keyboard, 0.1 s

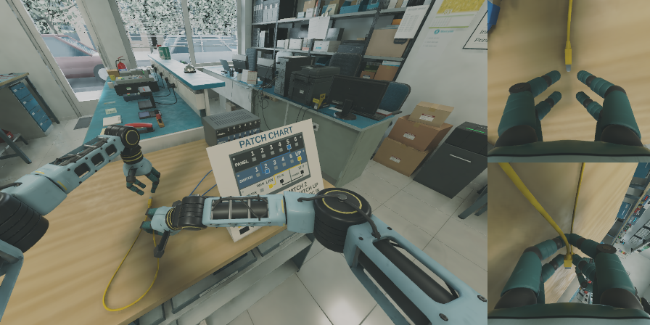R -277 466 298, -74 62 26, -66 -74 -11, 0, tips 19 -4 129, 19 5 130, -19 10 130, -19 -13 131. L -368 462 454, 0 100 0, -96 0 -27, 23, tips 19 19 131, 19 -20 131, -19 -19 131, -19 20 131. Base. Camera 1352, 0 60 80, 100 0 0

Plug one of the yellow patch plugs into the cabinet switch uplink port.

L> d1 f8 s1
